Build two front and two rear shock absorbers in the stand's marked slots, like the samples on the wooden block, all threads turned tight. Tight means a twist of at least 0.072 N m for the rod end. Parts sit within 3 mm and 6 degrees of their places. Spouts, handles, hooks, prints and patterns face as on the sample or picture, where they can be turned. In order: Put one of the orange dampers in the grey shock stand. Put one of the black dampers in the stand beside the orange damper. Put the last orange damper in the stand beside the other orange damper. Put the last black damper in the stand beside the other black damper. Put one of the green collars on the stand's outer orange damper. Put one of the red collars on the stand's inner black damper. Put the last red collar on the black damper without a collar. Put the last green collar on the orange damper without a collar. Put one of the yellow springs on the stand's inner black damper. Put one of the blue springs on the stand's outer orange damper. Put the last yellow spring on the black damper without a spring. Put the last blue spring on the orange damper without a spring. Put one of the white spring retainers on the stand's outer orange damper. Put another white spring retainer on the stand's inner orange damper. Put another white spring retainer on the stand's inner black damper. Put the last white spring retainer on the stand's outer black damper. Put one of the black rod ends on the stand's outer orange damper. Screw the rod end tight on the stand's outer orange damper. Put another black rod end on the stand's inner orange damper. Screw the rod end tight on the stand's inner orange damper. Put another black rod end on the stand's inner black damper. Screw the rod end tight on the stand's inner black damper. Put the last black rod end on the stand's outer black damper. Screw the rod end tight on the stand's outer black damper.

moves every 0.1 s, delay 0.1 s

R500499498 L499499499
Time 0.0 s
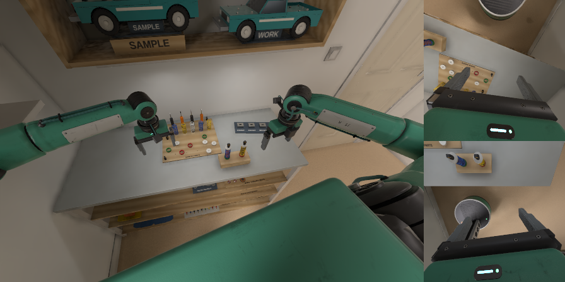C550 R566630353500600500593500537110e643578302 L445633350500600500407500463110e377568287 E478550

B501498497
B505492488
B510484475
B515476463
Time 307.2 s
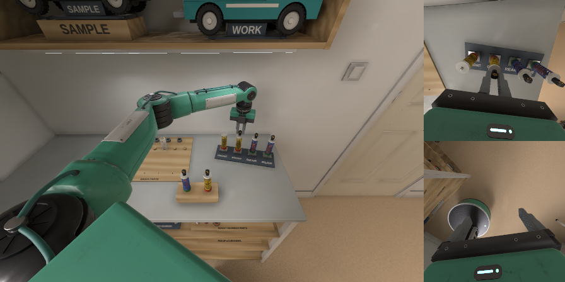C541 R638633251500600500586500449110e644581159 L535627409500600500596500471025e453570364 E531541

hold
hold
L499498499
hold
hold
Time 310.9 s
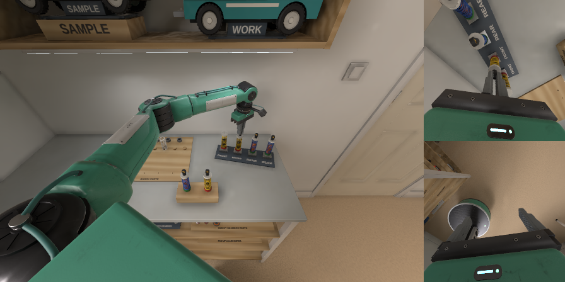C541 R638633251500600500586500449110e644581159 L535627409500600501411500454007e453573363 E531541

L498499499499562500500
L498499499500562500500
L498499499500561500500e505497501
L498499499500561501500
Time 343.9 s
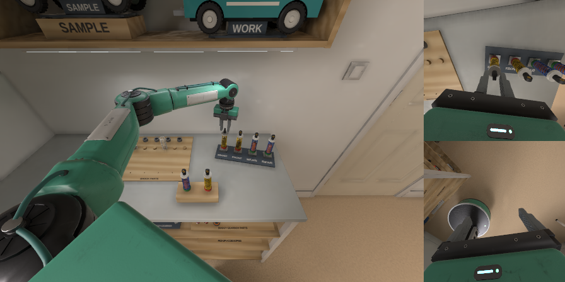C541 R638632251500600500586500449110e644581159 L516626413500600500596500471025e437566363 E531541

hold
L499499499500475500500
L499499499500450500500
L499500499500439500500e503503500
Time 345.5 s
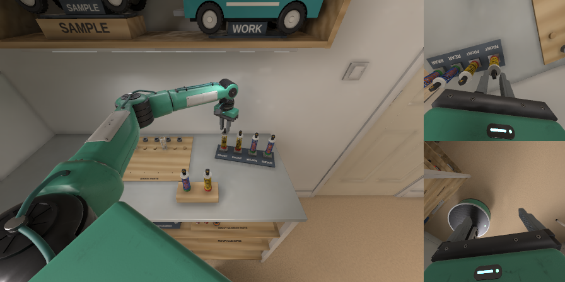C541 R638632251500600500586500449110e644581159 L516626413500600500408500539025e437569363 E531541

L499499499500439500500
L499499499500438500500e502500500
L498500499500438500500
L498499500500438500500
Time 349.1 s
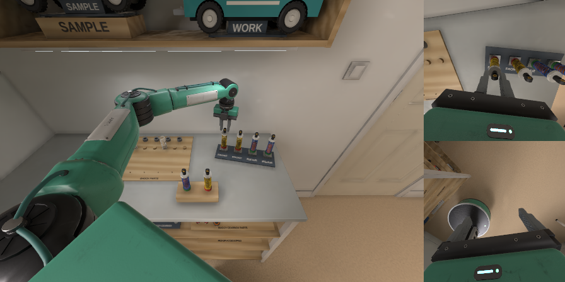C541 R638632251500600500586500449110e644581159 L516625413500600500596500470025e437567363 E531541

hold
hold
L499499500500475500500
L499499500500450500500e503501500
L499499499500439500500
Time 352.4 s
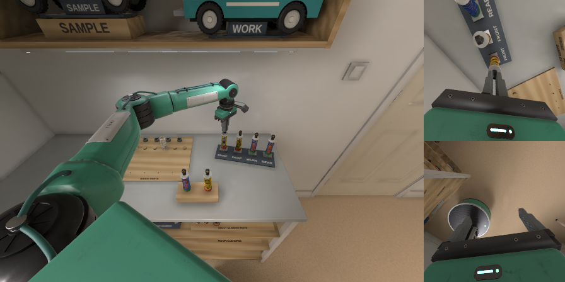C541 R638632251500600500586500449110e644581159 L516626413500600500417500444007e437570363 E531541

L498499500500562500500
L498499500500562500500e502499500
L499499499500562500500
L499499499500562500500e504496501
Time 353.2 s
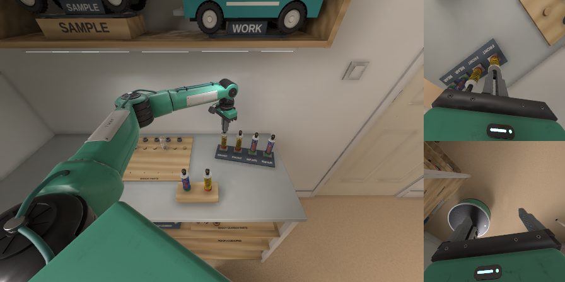C541 R638632251500600500586500449110e644581159 L516626413500600500465500594007e437569363 E531541

L498499500500562500500
L498499500500562500500e504497501
L499500499500562500500
L499500499501561500500
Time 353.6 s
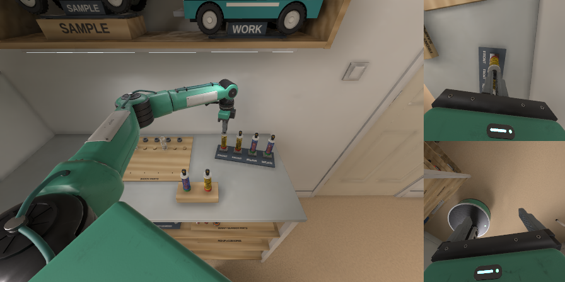C541 R638632251500600500586500449110e644581159 L516626413500600499551500586007e437568363 E531541

L499499499501562500500e502499500
L498499500500562500500
L498499500500560500500
L499500500501549500500e504499501
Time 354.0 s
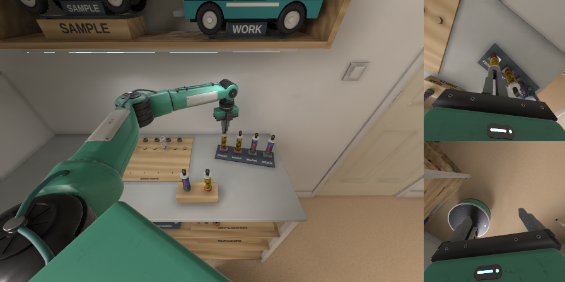C541 R638633251500600500586500449110e644581159 L516626413500600499599500515007e437568363 E531541

L499499500501536500518
L499499500500520500500
L499500499
hold
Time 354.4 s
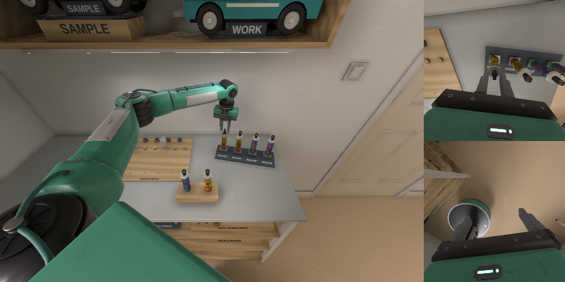C541 R638633251500600500586500449110e644581159 L516626413500600499596500471025e437568363 E531541

L499499499501500500500
hold
hold
hold
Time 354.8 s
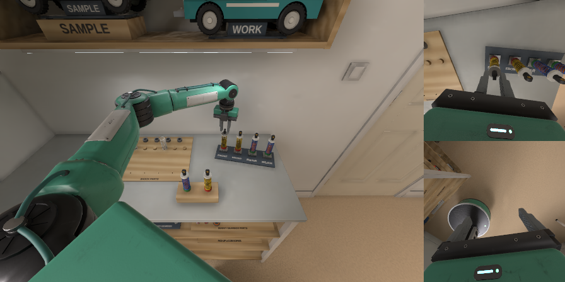C541 R638633251500600500586500449110e644581159 L516627413500600500596500470025e437568363 E531541

L499499499500475500500
L499499499500450500500e502501500
L499499499500439500500
L499499500500438500500e502499500
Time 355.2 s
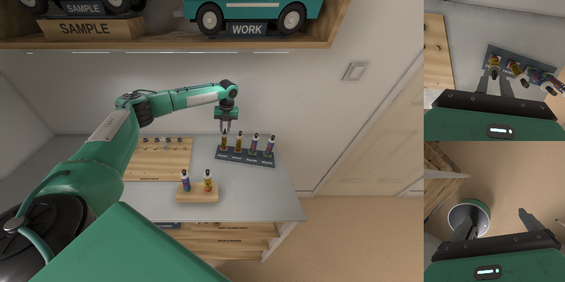C541 R638632251500600500586500449110e644581159 L516626413500600500599500516025e437568363 E531541

L499499500500439500500
L499499500500438500500
L499500499500438500500e503503500
L499500499500438500500
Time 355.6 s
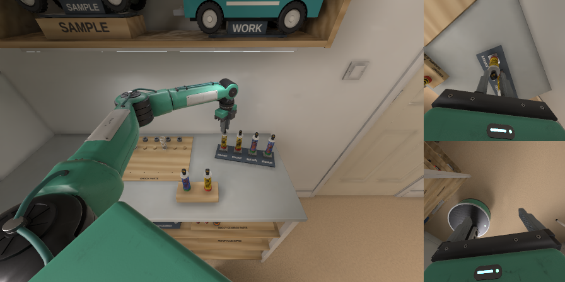C541 R638632251500600500586500449110e644581159 L516626413500600500549500587025e437568363 E531541

L499499499500438500500e502500500
L499499499500438500500
L499498500500438500500
L499499499500438500500e502500500
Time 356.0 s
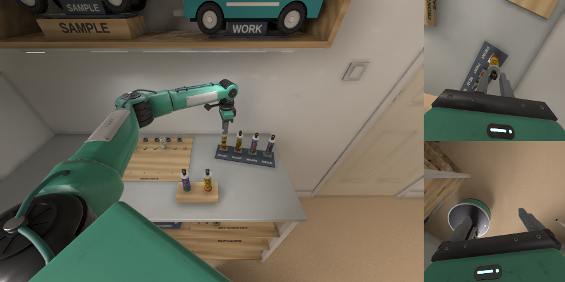C541 R638632251500600500586500449110e644581159 L516626413500600500463500593025e437569363 E531541

L499499499500438500500
L499499499500438500500
L499500499500438500500
L499499500500438500500e503502500
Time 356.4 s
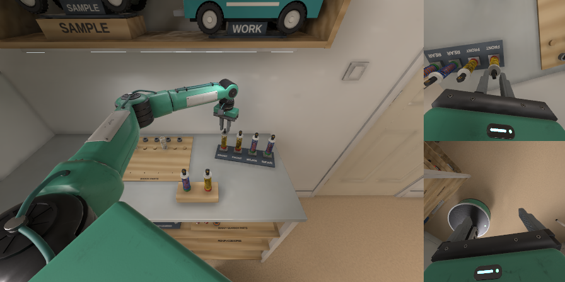C541 R638632251500600500586500449110e644581159 L516626413500600500404500528025e437570363 E531541

L499499499500439500500
L499499499500439500500e502500500
L499500499500438500500
L499499500500440500500
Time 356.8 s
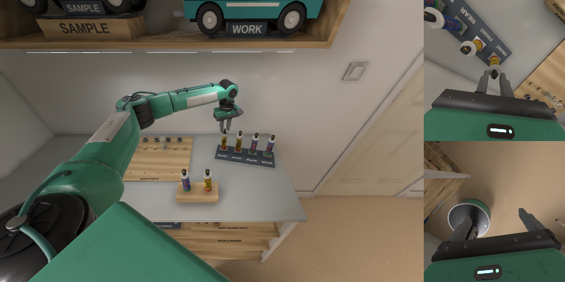C541 R638632251500600500586500449110e644581159 L516626413500600500418500443025e437570363 E531541

L499499499500451500500e502500500
L499499499500464500475
L499498499500481500500
hold
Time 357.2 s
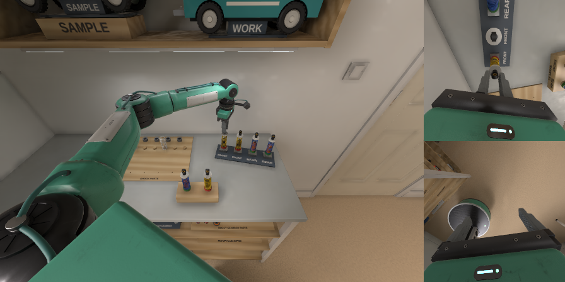C541 R638632251500600500586500449110e644581159 L516626413500600500469500405016e437570363 E531541

hold
L498500499500504500500
L499500499500525500500
L499500499500548500500
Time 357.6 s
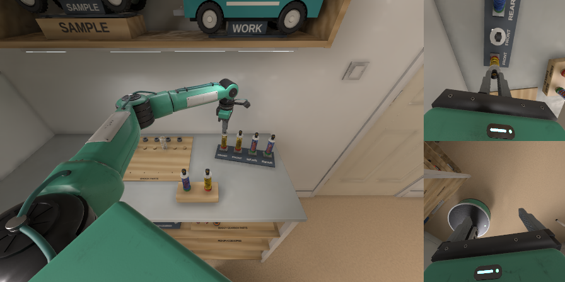C541 R638632251500600500586500449110e644581159 L516626413500600500465500406016e437570363 E531541

L499500500500559500500e502497500
L499500500499561500500
L498500500499562500500
L499500499500562500500
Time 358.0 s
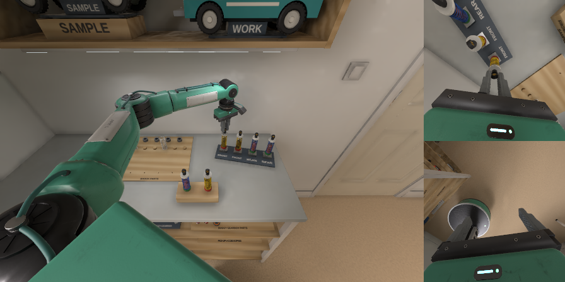C541 R638632251500600500586500449110e644581159 L516626413500600500407500464016e437569363 E531541

L498500499500562500500e501497500
L498500499500562500500
L498500500500562500500
L499500500500562500500
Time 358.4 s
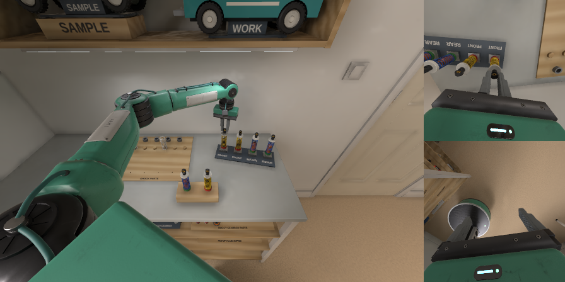C541 R638632251500600500586500449110e644581159 L516626413501600500414501550016e436569363 E531541

L499500500501562500500e504498501
L499500500501561500500
L499500500501561500500
L499500500501562500500e502499500
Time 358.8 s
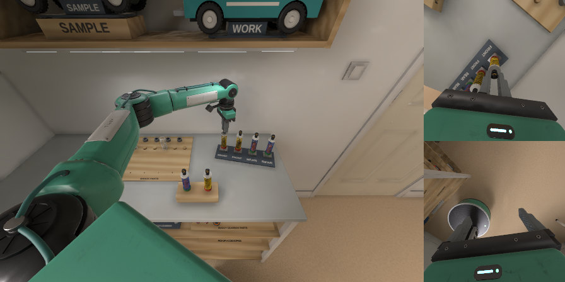C541 R638632252500600500586500449110e644581159 L516626413500600499486501599016e437568363 E531541

L499500500500562500500
L499500500500562500500
L499500499500562500500e502498500
L499500499501562499500
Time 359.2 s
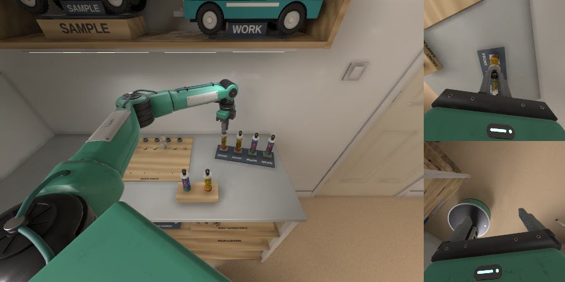C541 R638632251500600500586500449110e644581159 L516626413500600499568501573016e437568363 E531541

L499500500500562499500
L499500500500560500500e503500500
L499500500500550500500
L499500499500536500510
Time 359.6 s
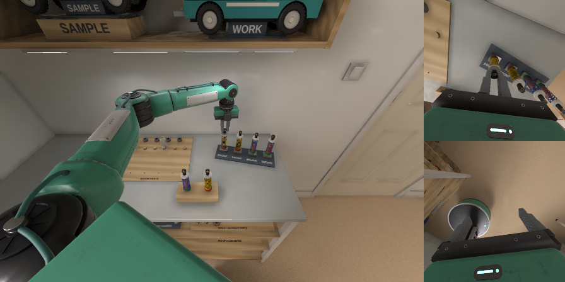C541 R638633251500600500586500449110e644581159 L516627413500600500600500495016e437568363 E531541

L499500499500519500500
hold
hold
hold
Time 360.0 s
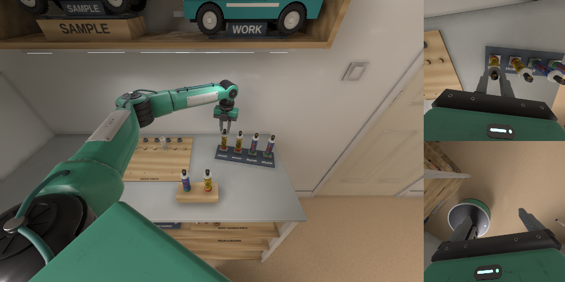C541 R638633251500600500586500449110e644581159 L516627413500600500596500471026e437568363 E531541

hold
L499499500500476500500
L499499500500451500500e502499500
L499499499501439500500
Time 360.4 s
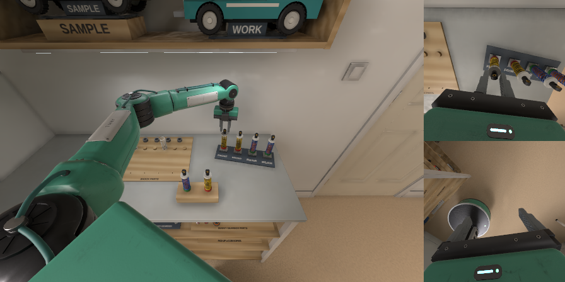C541 R638633251500600500586500449110e644581159 L516627413500600500600500505026e437568363 E531541

L499498499501438500500
L498499499500438500500e502502500
L498500499500438500500
L499499500500438500500e502499500
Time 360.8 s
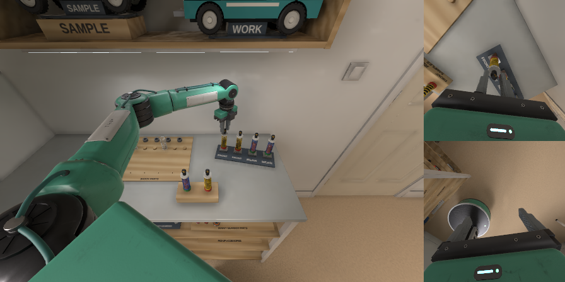C541 R638633251500600500586500449110e644581159 L516627413500600500559500581026e437568363 E531541

L499500499500438500500
L499498500500438500500
L499499499500438500500e503503500
L499499499500438500500
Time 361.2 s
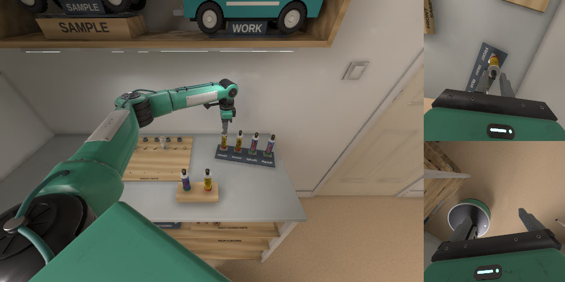C541 R638632251500600500586500449110e644581159 L516626413500600500473500596026e437568363 E531541

L499500499500439500500e502499500
L499500499500438500500
L499498500500438500500
L499499499500439500500
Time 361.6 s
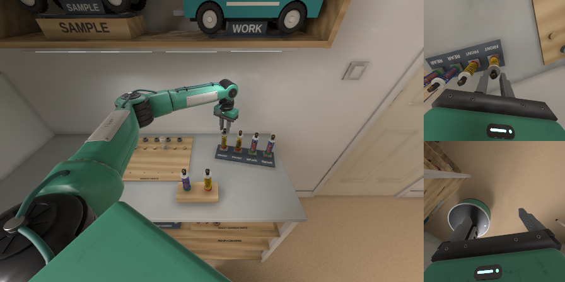C541 R638632251500600500586500449110e644581159 L516626413500600500408500539026e437569363 E531541

L499499499500439500500e502500500
L499500499500438500500
L499499500500438500500
L499499499500438500500
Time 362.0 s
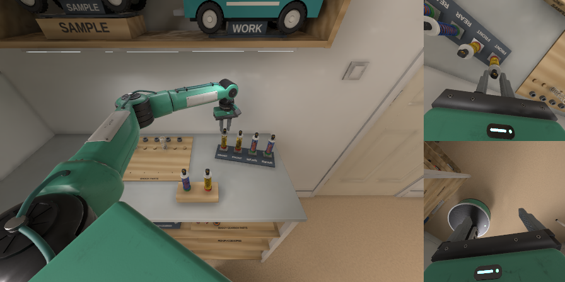C541 R638632251500600500586500449110e644581159 L516626413500600500412500452026e437569363 E531541

L499499499500441500500e502500500
L499500499500451500500
L499499500501464500474
L499500499500481500500
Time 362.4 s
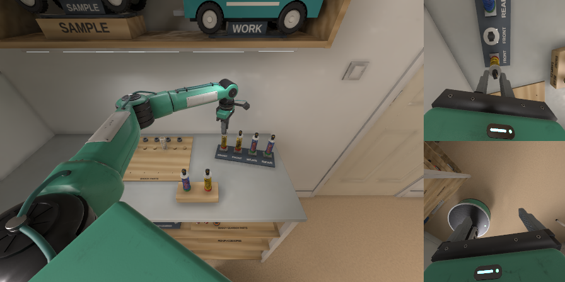C541 R638632251500600500586500449110e644581159 L516626413500600500465500406012e437570363 E531541

L499499499500493500500
hold
L499499499500504500500
L499499499500525500500
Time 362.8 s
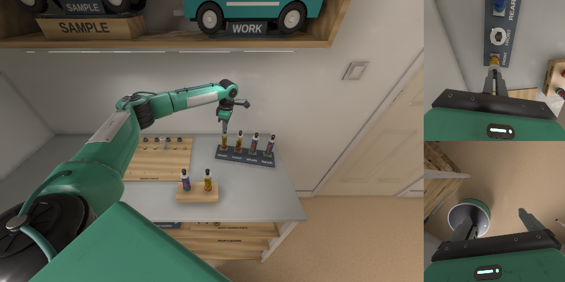C541 R638632251500600500586500449110e644581159 L516626413500600500469500405007e437570363 E531541

L499499499500548499500
L499499499500560499500e502496501
L499499500500561500500
L499499499500561500500
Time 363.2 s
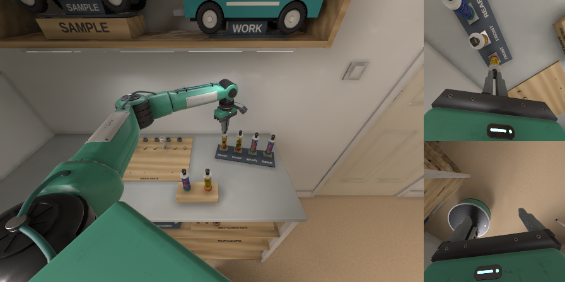C541 R638632251500600500586500449110e644581159 L516626413500600500411500454007e436569363 E531541

L499499499500561500500
L499499499500562500500e504497501
L499499499500562500500
L499499499500563501500
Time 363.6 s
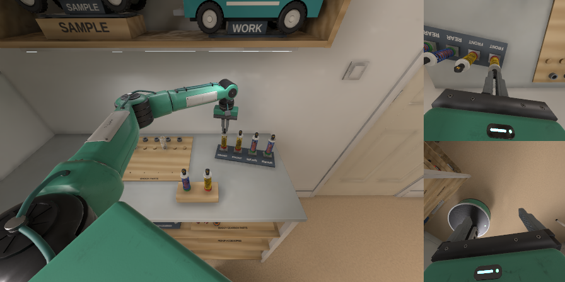C541 R638632251500600500586500449110e644581159 L516626413501600500409500540007e436569363 E531541

L498499499500562501500
L498499500500562500500e504498501
L498499500500562500500
L498499500500561501500
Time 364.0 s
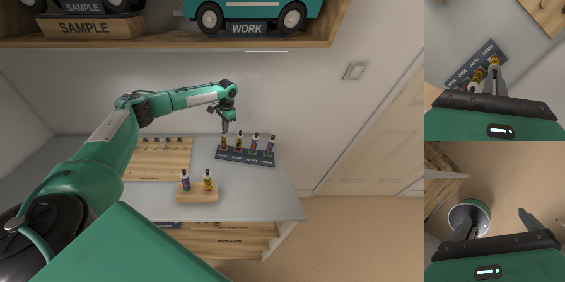C541 R638632251500600500586500449110e644581159 L516626413501600500475501597007e436569363 E531541

L499499499501562501500e505498501
L499499499501562501500
L498499500501562500500
L498499500500562500500e502497500
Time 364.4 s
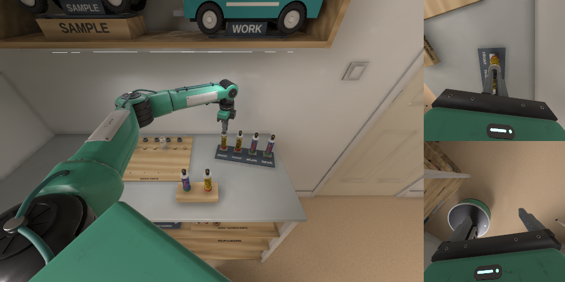C541 R638632251500600500586500449110e644581159 L516626413500600499560500580007e436568363 E531541

L498499500501561500500
L499499500501561500500
L499499500501560500500
L499499500501549500500e502497500
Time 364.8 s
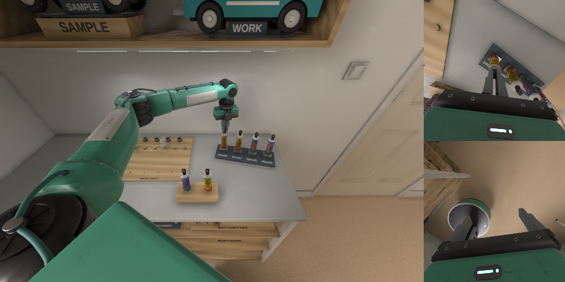C541 R638632251500600500586500449110e644581159 L516626413500600499600500504007e437568363 E531541

L499499500501536500500
L499499500501521500500
L499499500501509500518
hold
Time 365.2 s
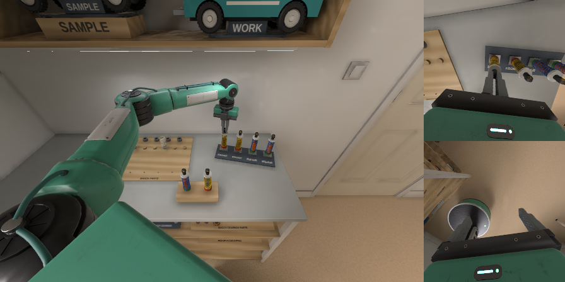C541 R638632251500600500586500449110e644581159 L516626413500600499595500469019e437566363 E531541

hold
hold
hold
hold
L499499499500476500500
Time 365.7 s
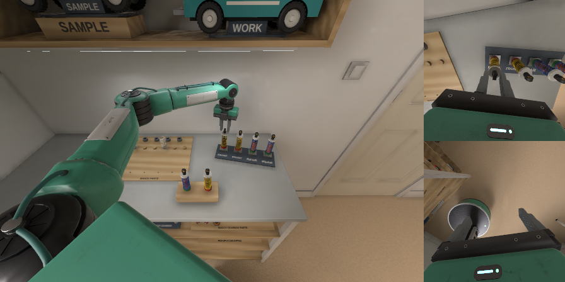C541 R638632251500600500586500449110e644581159 L516626413500600500595500469025e437566363 E531541

L499499499500451500500
L499500499500439500500e502500500
L499500499500438500500
L499499499500438500500
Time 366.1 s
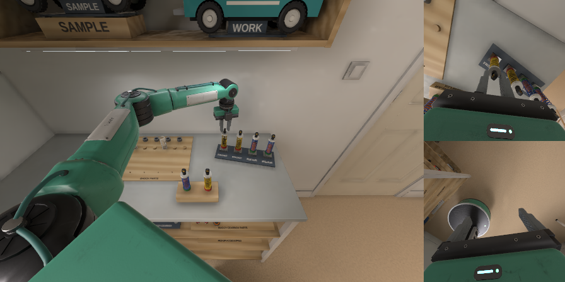C541 R638632251500600500586500449110e644581159 L516626413500600500589500546025e437567363 E531541

L499499499500438500500
L499499499500438500500e502500500
L499499500500438500500
L499499500500439500500
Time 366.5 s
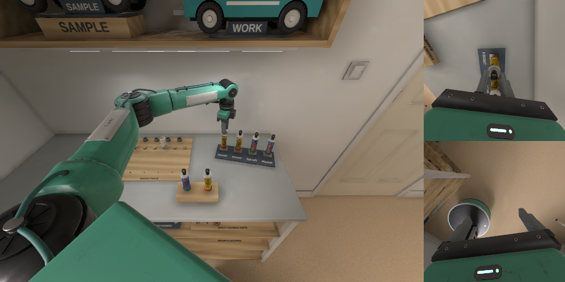C541 R638632251500600500586500449110e644581159 L516626413500600500519500598025e437568363 E531541

L499500499500439500500
L499499499500438500500e504500501
L499499499500438500500
L499499500500438500500
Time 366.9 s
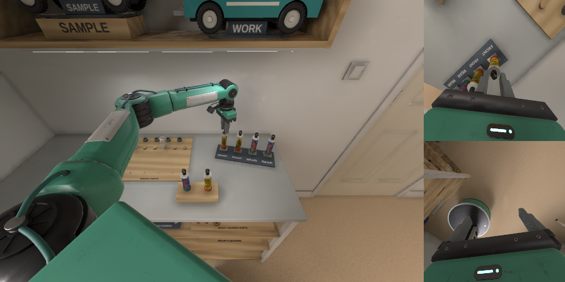C541 R638632251500600500586500449110e644581159 L516626413500600500436500577025e437569363 E531541

L499500499500438500500e502501500
L499499499500438500500
L499498499500438500500
L499499500500438500500
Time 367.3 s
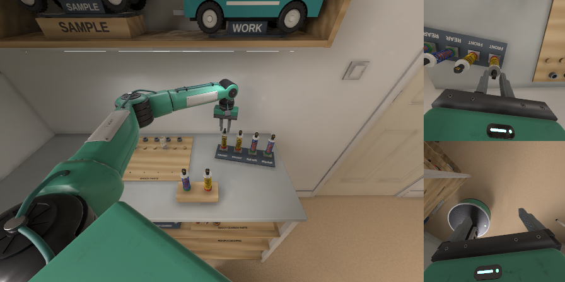C541 R638632251500600500586500449110e644581159 L516626413500600500400500497025e437569363 E531541

L499499500500439500500e503500500
L499500499500438500500
L499499499500440500500
L499500499500452500500
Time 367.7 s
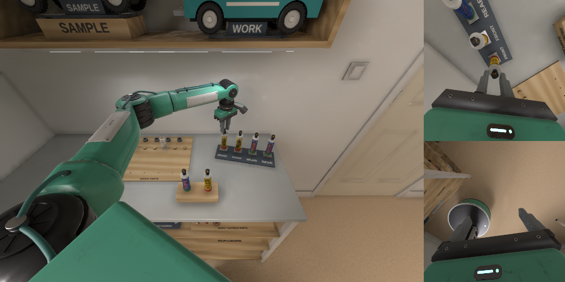C541 R638632251500600500586500449110e644581159 L516626413500600500439500421025e437570363 E531541

L499499499500466500500e502500500
L499499499500481500500
L499498499500492500475
hold
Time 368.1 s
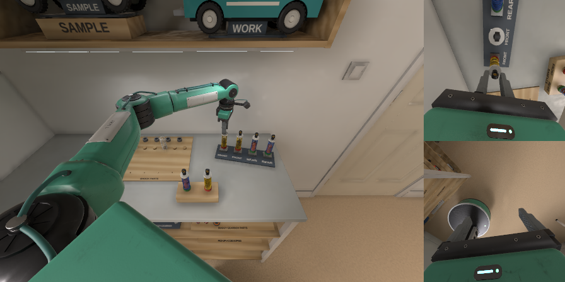C541 R638632251500600500586500449110e644581159 L516626413500600500468500405021e437570363 E531541

hold
hold
L499499500500504499500
L499499500500525499500
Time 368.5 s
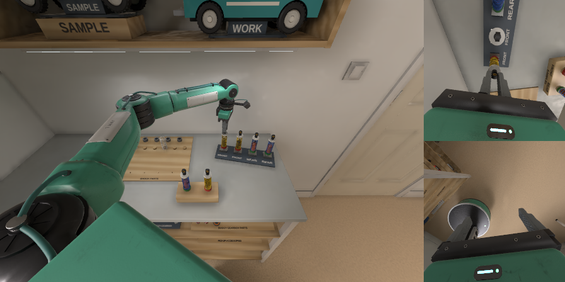C541 R638632251500600500586500449110e644581159 L516626413500600500467500406015e437570363 E531541

L499500499500547500500
L499500499501559500500e501497500
L499499499500562500500
L499499500500562500500
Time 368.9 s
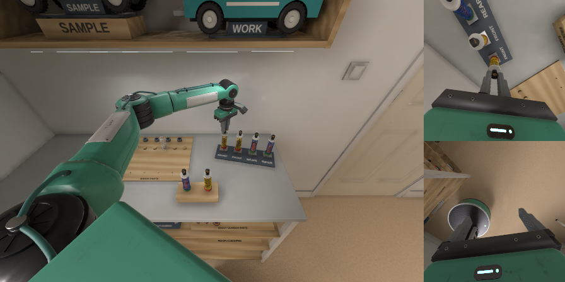C541 R638632251500600500586500449110e644581159 L516626413500600500410500456015e437569363 E531541

L499499500500562500500
L498499499500561500500e503497501
L498499499500562500500
L499500499500562500500
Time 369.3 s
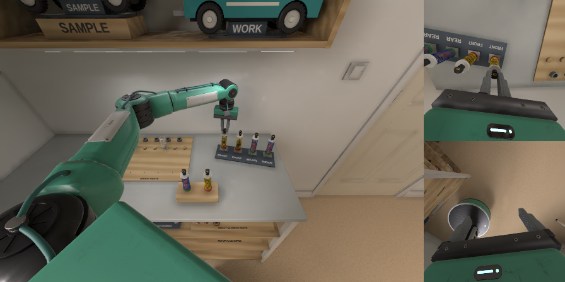C541 R638632251500600500586500449110e644581159 L516626413500600500409500542015e436569363 E531541

L499500500500562500500e505499501
L499499500500561500500
L498499499500562500500
L498500499501562500500e503499501
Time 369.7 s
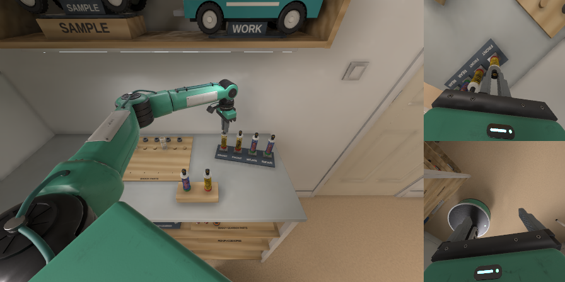C541 R638632251500600500586500449110e644581159 L516626413501600499477501597015e437569363 E531541

L498500499501562500500
L499500500500562501500
L499500500500562501500e504498500
L499500500500562500500
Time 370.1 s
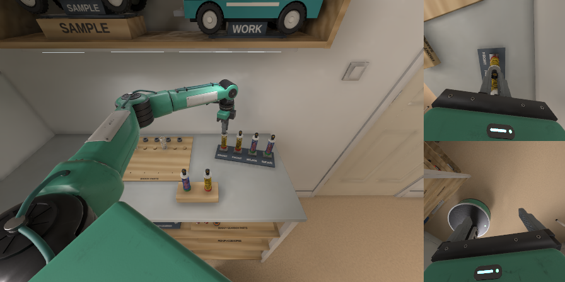C541 R638632251500600500586500449110e644581159 L516626413500600500562500579015e437568363 E531541

L498500500500562500500
L498500499501562500500e501500500
L499500499500560500500
L499500499500548500500
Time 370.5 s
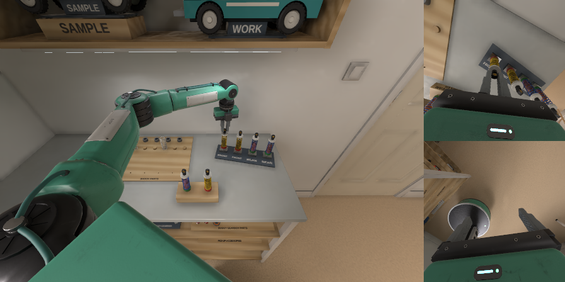C541 R638632251500600500586500449110e644581159 L516627413500600500600500502015e437568363 E531541

L499500500500534500500
L499500500500518500500e502498500
L499500500500507500500
hold
